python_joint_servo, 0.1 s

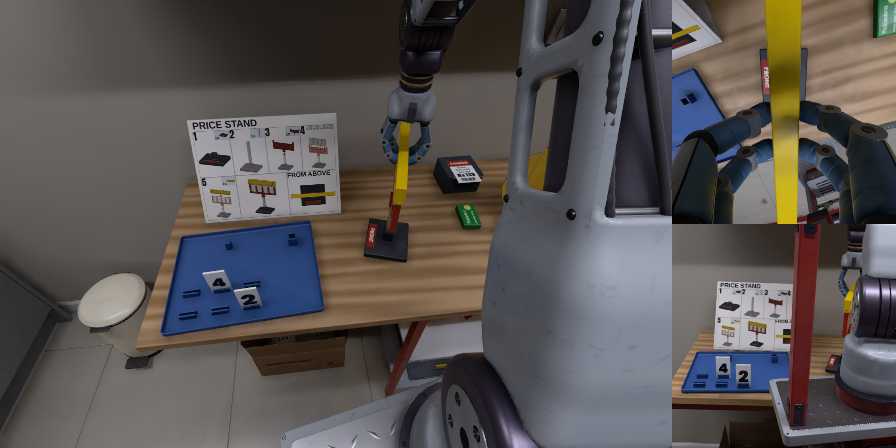R joints 15 27 104 -1 48 102, 728 -141 1106, 1 -1 -100, -45 -89 0, 15, tips 18 -14 146, 18 17 146, -18 17 145, -18 -14 146. Torso joints 534. Base. Head -17 47. Camera 213 167 1505, 65 -19 -73, -29 -96 0
arm.servo_j([0.260, 0.471, 1.819, -0.009, 0.839, 1.782])
arm.gripper.move(0.015)
arm.move_thumb(0.018, -0.014, 0.146)
arm.move_index(0.018, 0.017, 0.146)
arm.move_middle(-0.018, 0.017, 0.145)
arm.move_ring(-0.018, -0.014, 0.146)
torso.move(0.534)
base.move(0.000, 0.000, 0.000)
head.move(-0.289, 0.825)

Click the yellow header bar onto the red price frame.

arm.servo_j([0.260, 0.477, 1.824, -0.010, 0.829, 1.782])
arm.gripper.move(0.001)
arm.move_thumb(0.018, 0.013, 0.132)
arm.move_index(0.018, -0.023, 0.121)
arm.move_middle(-0.018, -0.021, 0.123)
arm.move_ring(-0.018, 0.023, 0.122)
